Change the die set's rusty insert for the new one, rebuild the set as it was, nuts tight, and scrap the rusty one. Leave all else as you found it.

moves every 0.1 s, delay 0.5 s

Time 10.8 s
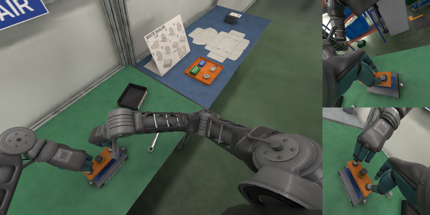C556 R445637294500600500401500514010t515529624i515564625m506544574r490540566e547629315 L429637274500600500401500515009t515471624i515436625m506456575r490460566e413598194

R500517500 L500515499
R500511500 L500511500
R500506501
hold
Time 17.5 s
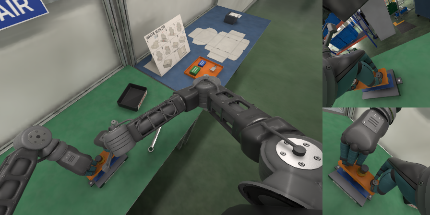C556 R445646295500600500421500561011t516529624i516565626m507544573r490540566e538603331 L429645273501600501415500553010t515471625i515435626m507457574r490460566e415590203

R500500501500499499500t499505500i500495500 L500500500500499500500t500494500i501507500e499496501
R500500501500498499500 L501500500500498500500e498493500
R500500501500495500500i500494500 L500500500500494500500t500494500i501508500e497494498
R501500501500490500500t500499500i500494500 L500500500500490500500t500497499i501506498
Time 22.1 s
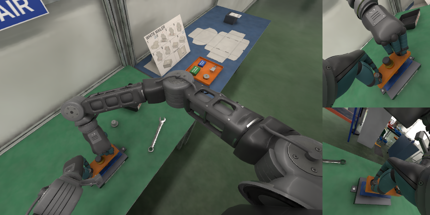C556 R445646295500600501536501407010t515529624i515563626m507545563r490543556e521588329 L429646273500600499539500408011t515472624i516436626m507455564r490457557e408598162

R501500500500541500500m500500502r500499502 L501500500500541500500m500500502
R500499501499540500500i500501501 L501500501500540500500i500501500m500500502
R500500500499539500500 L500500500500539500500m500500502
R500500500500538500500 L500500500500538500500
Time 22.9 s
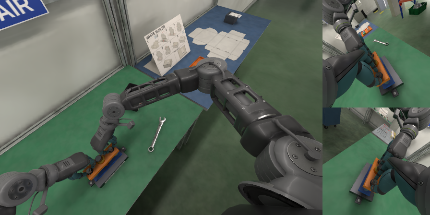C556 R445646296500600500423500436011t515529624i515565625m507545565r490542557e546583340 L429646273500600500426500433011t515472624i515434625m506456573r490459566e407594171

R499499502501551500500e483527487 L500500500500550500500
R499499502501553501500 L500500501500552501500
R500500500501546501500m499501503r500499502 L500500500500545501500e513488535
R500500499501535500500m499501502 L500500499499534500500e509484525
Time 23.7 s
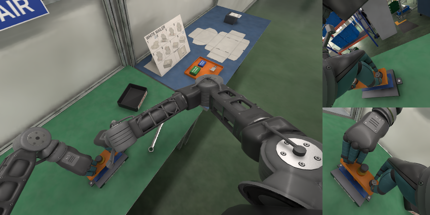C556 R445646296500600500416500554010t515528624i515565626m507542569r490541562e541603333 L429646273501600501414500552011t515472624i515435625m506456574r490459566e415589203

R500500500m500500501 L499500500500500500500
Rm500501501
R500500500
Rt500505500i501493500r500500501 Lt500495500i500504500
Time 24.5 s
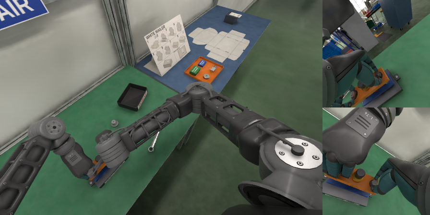C556 R445646296500600501431500573011t515528624i515565626m506544574r490540565e537604330 L429646273500600500429500571011t515472624i515435625m506456574r490459566e416586206

R500501499500490500500t502517495i502485494m500500497r500500497 L500501500500490500500t501489496i502510496m500500498r500500498
R500500499500483500500t502519494i503483493m500500497e513491508 L500501500500483500500t501483494i502516493m500500497r500500497e494500489
R500500500500471500500m500500497r500500497 L500500500500471500500i502516494m500500497
R500500500499460500500m500500497r500500497 L500500500500460500500t502485495m500500497r500500497
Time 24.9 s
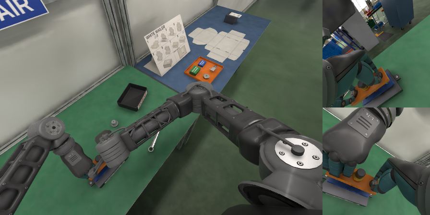C556 R445646295500600501429500570007t515529625i516559626m506544574r490540566e537604331 L429646273500600500427500568006t515468625i515438626m506456574r490459566e416586206

R500500499499453500500m500500497 L500500500501454500500t503485495m500500497r500500497e484505461
R500500499500451500500m500500497r500500497e518478512 L500500501501452500500m500500497
R501501499500454500500 L500500501500454500500t503484495m500500497r500500497
R501501499499456500500t501517495m500500497r500501497e500475507 L500500500500457500500
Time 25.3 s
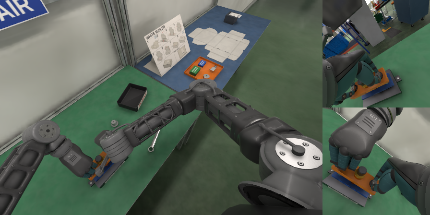C556 R445646295500600501413500550004t515532624i516558625m506544571r490540563e543601334 L429646273500600500412500547004t514467624i516440625m506456571r490459563e413587201

R501501499499458500500e492474505 L500500500501459500500i502514495m500500497r500499497
R501500500499460500500m500500497r500501498 L500500500501460500500
R501500500500460499500 L500500500500461500500
R501500500500460499500m500501497r500501498 L500500500500461499500t503484495m500500497r500499499
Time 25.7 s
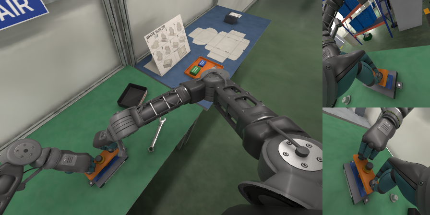C556 R445646295500600501401500485004t516532624i516559625m506544568r490540560e550593338 L429646273500600500402500482004t514467624i516441625m507456568r490459560e407589184

R501500500500460500500 L500500501501461500500e497489478
R501500500499460500500 L500500500501461500500e499494483
R501500500500461500500 L501500500500461500500e502509485
R501500500500461500500 L501500501500461499500e507528490
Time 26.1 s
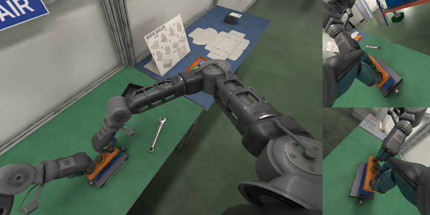C556 R445646295500600500426500433004t515533624i516559625m506544565r490541557e546587339 L429646273499600500428499430004t514467624i516441625m507456565r490458557e405588170

R501500500500458500500 L501501501500458500500e511540496
R501500501500453500500 L500501500500454500500t505483495m500499500r500499499
R501500501500450500500e459494477 L500500500500450500500
R501501501501448500500 L500500500500447500500
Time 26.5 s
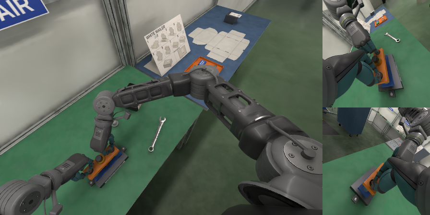C556 R445646295500600500474500403004t515533624i516559625m506545563r490542556e535590335 L429646273500600500476500403004t514467624i516440625m507456563r490458556e405587162

R501500501501453500500 L500500501500452501500
R501500501500464500500e476491483 L500500501500463501500
R500500501500477500500 L500500501499476501500e505505522
R500500501500489500500 L500500501499488500500
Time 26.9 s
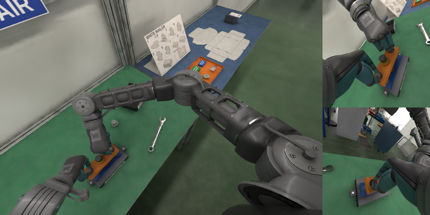C556 R445646295500600499539499408004t515533624i516559625m506545563r490542556e519589327 L429645273501600500540500408004t514467624i516440625m507455563r490457556e408599163

hold
hold
R500500501501505500500t501512496i502487495r500501500 L500500501499505500500t504487496i502510497
R500500501501512500500t500504499i500495499r500501500e506499506 L500500501499512500500t501496499i500504499
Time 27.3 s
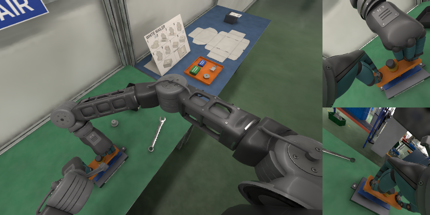C556 R445646295500600500581500441004t515533624i516559625m506545563r490542556e508586320 L429646273500600501582500442004t514467624i516440625m507455562r490457555e411605174

R500500501500524500500t500499500i500501500r500499500 L500500501500524500500t500501500i500499500
R500501501500535500500t501497500i500503500r500499500 L500501501500535500500t500503500i500497500e492486474
R500501500500545500500t501496500i500504499 L500501501500545500500t500502500
R500501500500550500500e539504525 L500501500500550500500
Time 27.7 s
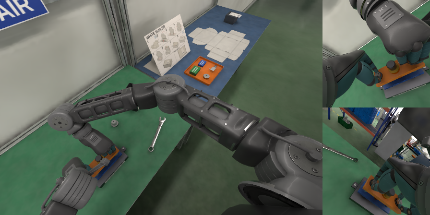C556 R445646295500600500581500442004t515533624i516559625m506545563r490542556e508586320 L429646273500600500582500443004t514467624i516440625m507455562r490457555e411605174

R500500500500549500500 L500500500500549499500e493478483
R500499500500546500500 L499499500500546499500e493477493
R500500500500543500500m500500502r500499504 L499500501500543499500t499500500m500500501r500501501e492474502
R500500500500541501500m500499506r500498506 L500500500500541499500e494478509
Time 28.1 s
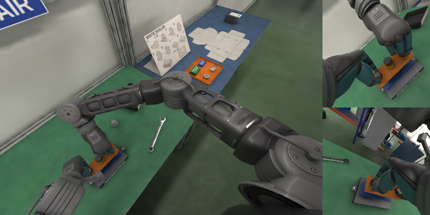C556 R445646295500600501546500411009t514530624i516562625m506545563r490542556e517587326 L429646273500600500547500412010t515471624i516437625m507455563r490457555e408600165

R500500500500540501500m500499509r500498506 L499499500500540500500t500501500m500500503r500502504
R500500500500539500500t500501500m500499507r500499506 L500500500500540500500m500500502
R500500500499539500500m500501504 L501500501500541499500m500500502
R500500500500540500500m500500502r500501503 L501500500500541499500i499499500m500500502r500500503
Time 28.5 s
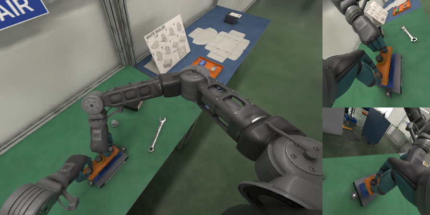C556 R445646295501600501480501402011t514528624i516564625m506545563r490542556e533588335 L429646273500600500481500402010t514471624i516437625m507455563r490457556e405590161

R500500500500539500500m500500502 L500500500500539500500m500502505r500501504
R500499499500537500500r500500501e512512500 L500500500500538500500m499501504r500501505e505501532
R500500500500539500500m500500502e510531495 L500500500500539500500
R500501501500545500500e505542490 L500500500500544500500t501500500m500500502r500500503
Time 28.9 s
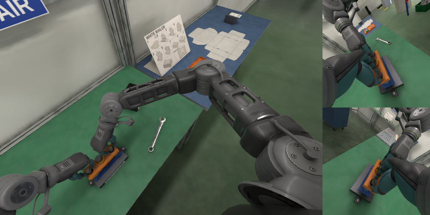C556 R445646295500600501430501429010t515529624i516565625m507544571r490540564e544585339 L429646273500600500430500428011t514472624i516437625m507455565r490459559e405590169

R499500502500550501500 L500501500500549500500m500500502
R499500502501553501500 L500500500500552501500m500500502e515491546
R499499502501551500500 L500500500500551501500m500500502
R499500500501542500500 L499499500500542501500m500500502
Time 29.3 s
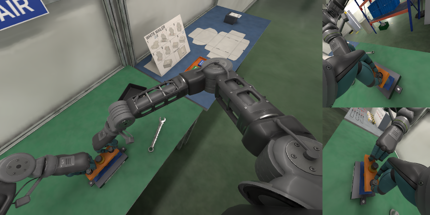C556 R445646295501600500403501476010t515529624i516565625m507544573r490540566e550589339 L429646273500600500403500477011t514472624i515435625m506456569r490460564e407591182

R500500500501530500500 L500500499499529500500m500500502e509491522
R500500500501516500500 L500500499499515501500m500500502
L499500500500505501500
R500501500500501499500
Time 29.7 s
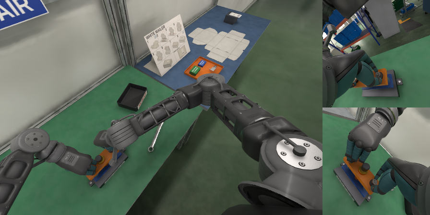C556 R445646295500600500412500547010t515529624i516565625m507544574r490540566e544601334 L429646273501600501412500547011t515472624i515435625m506456571r490460566e413588200

hold
R500500500t501505500i500497500 Lt500495500i501505500
R500500500500498500500 L500500500500499500500
R500500500500497500500t501500500 L500500500500498500500t500495500i501505500
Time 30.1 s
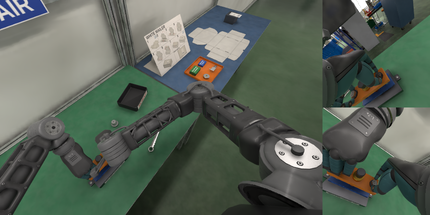C556 R445646295499600501428499570010t515529624i516565625m507544574r490540566e538604331 L429645273500600500428500570011t515472624i515435625m507457574r490460566e416586206

R500500500500497500500t500499500i500497501 L500500500500496500500t500499500i500501500
R500500500500495500500i500497501 L500500500500494500500t501493498i501507498m500500499r500500499
R500500499500491500500i500496500 L500501500500491500500t501486495i502513495m500500497r500500497
R500500499500485500500i501493500 L500501500500485500500t502483494i503517494
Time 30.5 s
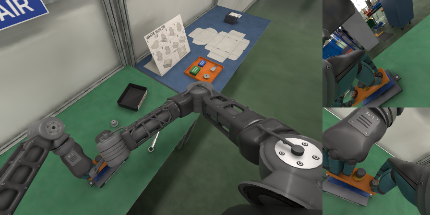C556 R445646295500600500428500569008t515531625i516563625m507544574r490540566e538604331 L429646273500600500428500569006t515469625i516438626m507457574r490460566e416586206

R500501499500473500500t500506499i501494498 L500500500500473500500m500500497r500500497e491502481
R501501499500462500500t501512497i502488496m500500497r500501498 L500500500500462500500t502484495i502517494m500500497r500500497
R501501499499455500500t501518494i503483492r500500497 L501500500500455500500m500500497
R501501499499452500500t501517494i503481492m500500497e518481511 L501500500501453500500t503484495m500500497r500500497e485504458
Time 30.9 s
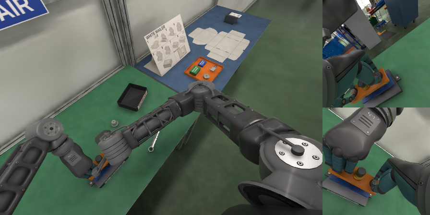C556 R445646295500600500422500563008t515529625i516560626m507544574r490540566e540603332 L429646273500600500422500563004t515467624i516439625m507457573r490460565e415586204

R501500499499454500500t501517495i503481493m500500497r500500497e508478509 L500500501501455500500
R501500499499457500500m500500497r500500497 L500500501500458500500t503483494i502515494m500500497r500499497
R501500499499459500500m500500497 L500500501500459500500
R501501499500460500500m500500497r500501497 L500500500501460500500e494496465
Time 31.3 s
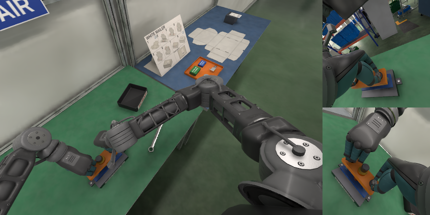C556 R445646295500600501402500518004t515532624i516559626m507544572r490541564e548599336 L429646273500600500402500518003t514467624i516440625m507456569r490460561e410589193

R501501499500460500500 L500500500501460500500m500499497r500499498
R501500500500460500500m500500497r500501497 L500500501501460500500
R501500500499460500500 L500500501501461499500
R501500500500461499500m500500497r500501498 L500500500500462499500
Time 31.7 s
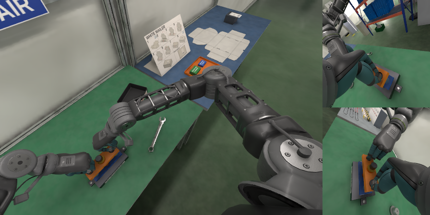C556 R445646295500600500410500457004t515533624i516559626m507544569r490540561e550592339 L429646273499600499410499456004t515467624i516441625m507456566r490459558e406589177

R501500500500461500500 L501500500500462500500e501504486
R501500500500461500500 L501500501500461500500e505522489
R501500500500459500500m500501498r500501499 L501501501500458500500e510539493
R501500500501454500500e459491482 L500501501500453500500e512539503
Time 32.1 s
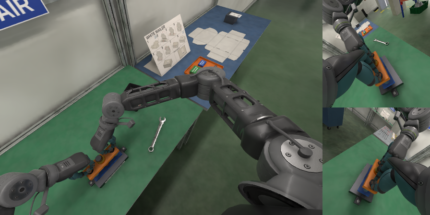C556 R445646295500600500448500415004t515532624i516559626m507544566r490541557e542593336 L429646273499600500448500414004t515467624i516441625m507455563r490458556e404586165

R501500501500450500500e457487479 L500500500500449500500
R501500501500448500500 L500500500500447501500t505483494i502515495r500499500
R501500501500452500500 L500500500500452501500
R500500500500462500500e475486483 L500500500500461501500
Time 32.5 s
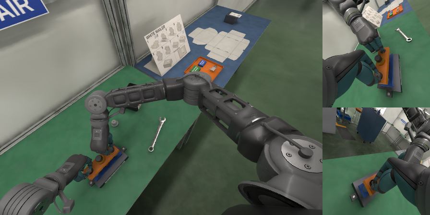C556 R445646295500600500502500400004t515532624i516559626m507544563r490543556e528594331 L429646273500600499502499400004t514467624i516441625m507455563r490458556e406593161

R500500500501475500500e483483490 L500500501500474500500
R500500501501489500500 L500500501499488500500
R500500501500497500500
L500500501499499500500
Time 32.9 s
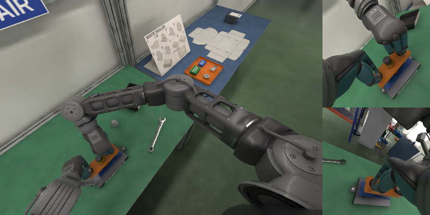C556 R445645295500600499568500427005t514532625i516558626m507545562r490543556e512590322 L429645273500600500568500426004t514467624i516440625m507455563r490457556e410603169

hold
hold
R500500500500505500500t501510497i502490497 L500500501500505500500t502490497i501508497
R500500500500512500500t500501500i500499500 L500500501500512500500t500499500i500501500
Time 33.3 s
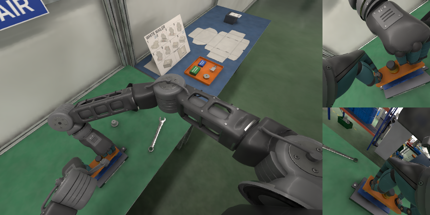C556 R445646295500600500583500444005t515532625i516558626m507545562r490543556e508586320 L429646273500600500583500444004t515467624i516440625m507455563r490457556e412606175

R500500500500524500500t500498500i500502500 L500500501500524500500t500502500i500498500
R500501500501535500500t500496500i499504500e521504517 L500501501500535500500t500503500i500497500
R500501500501545500500t501495500i499506499m500500502r500499502 L500501500500544500500
R500500500500551500500i499506499m500499505r500499505e539504526 L500500499500549500500e492479475
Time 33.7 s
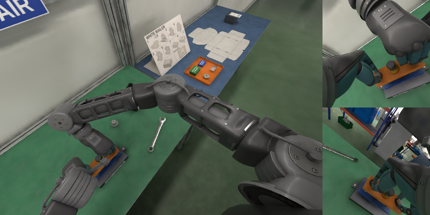C556 R445646295500600500581500442005t515532625i516559626m507545562r490543556e508586320 L429646273500600500582500443004t515467624i516440625m507455563r490457556e412606174

R500500501499550500500t501500500m500497506r500499505 L500500500500549500500e489469482
R500500501500547500500t500502500i500501500m499499504r500499505 L500500500500546499500e488461494
R500500500500545500500i500499500r500499505 L499500500500543499500i500499500m500500502r500501502e490463503
R500499500500543501500m500500502r500499504 L499499500500540499500
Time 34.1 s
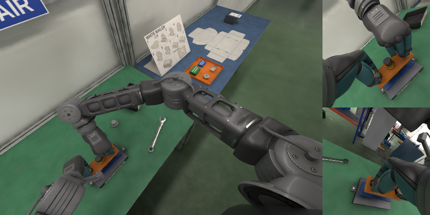C556 R445646295500600501546501411011t514528625i515563626m507545563r490543556e517587326 L429646273500600500547500412009t515471624i516437625m507455563r490457556e409601165

R500500500500541501500m500500502r500499503 L500500500500539499500r500502505
R500500500500540500500m500500502 L501500500500539499500m500503504r500501505e500502517
R500500500499539500500m500500502 L500500500500538500500m500503504
R500499500500539500500m500500502r500500501e516487506 L500499501500538500500r500500502
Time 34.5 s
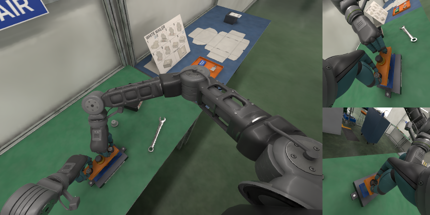C556 R445646295501600501477501403012t515528625i515566625m506543568r490541563e533588335 L429646273499600500482500402010t515471624i516437625m507455563r490457556e405588162

R500500500500539500500m500500502e513497503 L500500500500537500500m500500502
R500500500500538500500m500500502e511515499 L500501500500537500500i499500500m500500502r500501502
R500501500500540500500m500500502e509533494 L500501499500538500500r500501502
R499500501500545501500m500500502e503541489 L500500500500543500500m500500502r500501502
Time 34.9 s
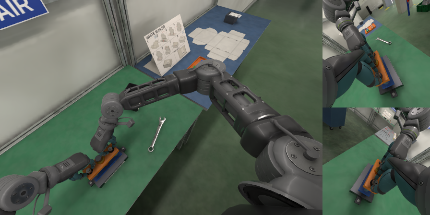C556 R445646295500600501427501431011t515528625i515566625m506543570r490540565e545585339 L429645273500600500433500426009t515471624i516436625m507458567r490459562e405587168

R499500502500551501500m500501502 L500500500500547500500m499500502r500500502
R500500502500554500500 L500500500500550501500
R500499502501553500500 L499500500500550501500m500499502
R499499500501543500500 L499500500499541501500e514491534
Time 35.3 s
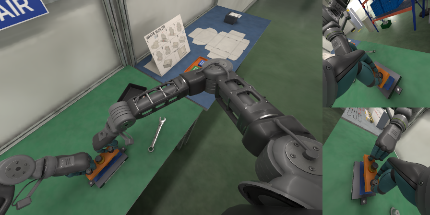C556 R445646295501600500402501480011t515528625i515566625m507543572r490540566e550590339 L429646273500600501404500472009t515471624i515436625m507458570r490460564e407589181

R499500499501530500500e475506489 L499500500499529501500
R500501500501516499500 L499500500500515501500m500499501
Lm499499501
L501500500500501500500m499499501
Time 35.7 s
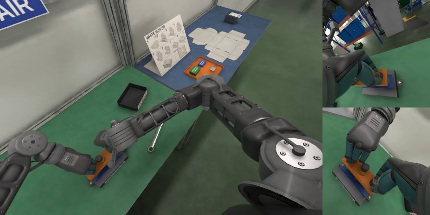C556 R445646295500600500414500552011t515528625i515565625m507544574r490540566e543602333 L429645273501600501409500541009t515471624i515436625m506459571r490460566e412588199

Lm500499501
hold
hold
hold
